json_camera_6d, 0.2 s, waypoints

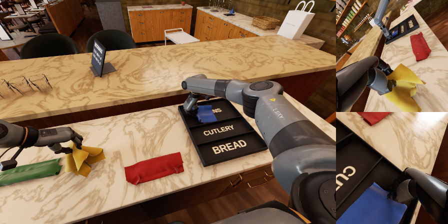R 168 10 841, 47 52 71, -84 51 19, 0, tips 16 40 124, 24 53 126, 6 52 125, -13 48 121. L -369 148 526, 1 68 73, -74 50 -46, 0, tips 18 -43 121, 24 -57 124, 6 -58 124, -13 -54 121. Base. Head -14 46. Camera 644, 0 -70 -72
{"right": {"position": [0.168, 0.010, 0.841], "rotation": [0.261, 0.684, -0.682, -0.841, 0.507, 0.187], "gripper": 0.000, "thumb": [0.016, 0.040, 0.124], "index": [0.024, 0.053, 0.126], "middle": [0.006, 0.052, 0.125], "ring": [-0.013, 0.048, 0.121]}, "left": {"position": [-0.369, 0.148, 0.526], "rotation": [0.674, 0.535, -0.510, -0.739, 0.495, -0.457], "gripper": 0.000, "thumb": [0.018, -0.043, 0.121], "index": [0.024, -0.057, 0.124], "middle": [0.006, -0.058, 0.124], "ring": [-0.013, -0.054, 0.121]}, "base": [0.000, 0.000, 0.000], "head": [-0.249, 0.799]}

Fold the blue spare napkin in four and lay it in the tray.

{"right": {"position": [0.167, 0.010, 0.840], "rotation": [0.261, 0.687, -0.679, -0.850, 0.497, 0.177], "gripper": 0.000, "thumb": [0.021, 0.072, 0.109], "index": [0.022, 0.032, 0.116], "middle": [0.006, 0.042, 0.120], "ring": [-0.012, 0.049, 0.121]}, "left": {"position": [-0.369, 0.148, 0.526], "rotation": [0.674, 0.535, -0.510, -0.739, 0.495, -0.457], "gripper": 0.000, "thumb": [0.021, -0.062, 0.112], "index": [0.023, -0.044, 0.118], "middle": [0.006, -0.051, 0.121], "ring": [-0.013, -0.054, 0.121]}, "base": [0.000, 0.000, 0.000], "head": [-0.249, 0.799]}
